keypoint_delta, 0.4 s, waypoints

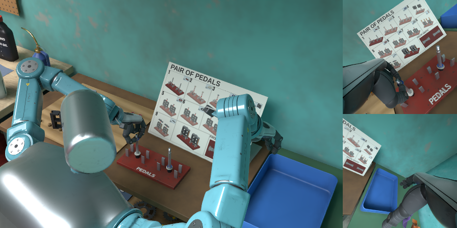R 221 706 756, 0 100 0, 83 0 56, 96, tips 15 -12 123, 21 106 124, 4 106 125. L -114 967 1115, 14 98 -10, -60 0 -80, 6, tips 18 -31 107, 18 -61 108, 7 -44 65. Base. Camera 1067, 1 60 80, 100 -1 0

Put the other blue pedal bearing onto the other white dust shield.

R500500499501501500499501503t500500500 L489523508526494489518494479t499499499i501505498m500500500 B500501500
